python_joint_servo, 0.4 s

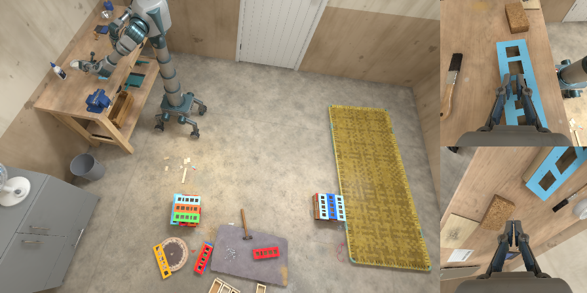R joints 53 26 -82 99 33 -79 -61, 493 -69 949, 40 -1 -92, 64 71 27, 3. L joints 49 31 -69 59 110 -61 -90, 529 126 913, -5 -72 -70, -100 8 0, 10. Torso joints 552. Base. Camera -755 1325 2316, 9 -42 -90, -98 -21 0
right.servo_j([0.925, 0.462, -1.435, 1.729, 0.578, -1.386, -1.065])
right.gripper.move(0.003)
left.servo_j([0.855, 0.544, -1.199, 1.022, 1.927, -1.070, -1.573])
left.gripper.move(0.010)
torso.move(0.552)
base.move(0.000, 0.000, 0.000)

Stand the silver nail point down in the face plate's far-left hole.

right.servo_j([0.898, 0.394, -1.650, 1.828, 0.060, -1.305, -1.069])
right.gripper.move(0.004)
left.servo_j([0.856, 0.543, -1.199, 1.020, 1.927, -1.070, -1.573])
